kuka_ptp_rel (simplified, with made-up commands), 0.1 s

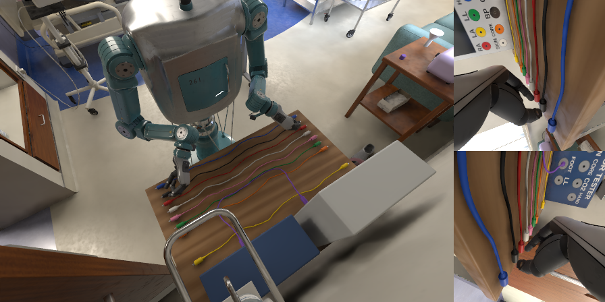R joints 0 19 -33 126 -52 -96 5, 371 -306 832, 0 -82 -57, 100 0 0, 11, tips 15 29 124, 16 65 125, 7 44 74. L joints 0 19 -33 126 -52 -96 5, 371 302 830, 0 82 -58, -100 0 0, 10, tips 15 -29 124, 16 -65 125, 6 -43 74. Torso joints 286. Base. Camera 728 -239 1582, -45 24 -86, 51 86 -3

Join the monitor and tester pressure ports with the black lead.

R: PTP_REL {A1 -0.40, A2 0.21, A3 0.14, A4 -0.77, A5 0.02, A6 0.78, A7 0.92}
R: GRIP(10.9)
L: PTP_REL {A1 -0.45, A2 0.27, A3 0.09, A4 -0.60, A5 0.03, A6 0.66, A7 0.92}
L: GRIP(9.4)
